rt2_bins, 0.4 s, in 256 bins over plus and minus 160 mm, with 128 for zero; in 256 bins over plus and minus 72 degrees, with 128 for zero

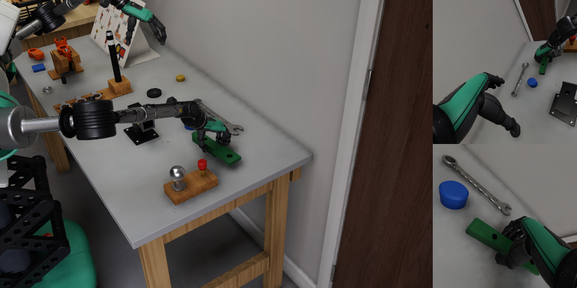R 708 -177 24, -1 0 -100, 96 29 -1, 45, tips 15 17 124, 21 77 126, 4 77 125, -12 78 122, -27 80 109. L 601 115 303, 0 0 -100, -90 43 0, 96, tips 15 12 123, 21 -106 124, 4 -106 125, -13 -107 122, -28 -104 102. Base. Camera 286 -1305 946, 29 74 -61, 92 -39 -4

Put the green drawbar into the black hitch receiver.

0 128 129 127 128 128 128 166 128 132 128 128 123 128 128 123 128 128 123 128 128 123 128 128 128 128 128 128 128 0 128 128 128 128 128 128 128 128 128 128 128 128 128 128 128 128 128 128
